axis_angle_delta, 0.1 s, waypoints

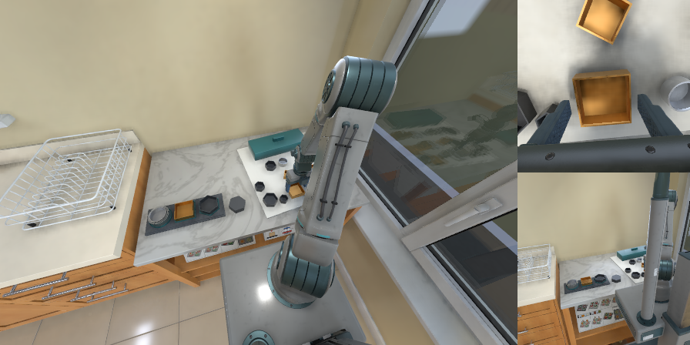R 406 -168 52, 0 -1 -100, 8 -100 1, 82. Base. Head -15 51. Camera -2 130 735, 61 -17 -77, -26 -96 0

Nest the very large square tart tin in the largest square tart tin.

position: 0.0 0.1 -0.7; rotation: -0.01 -0.10 -0.99 0.5
base: 0.0 0.0 0.0
head: 0.9 -0.4
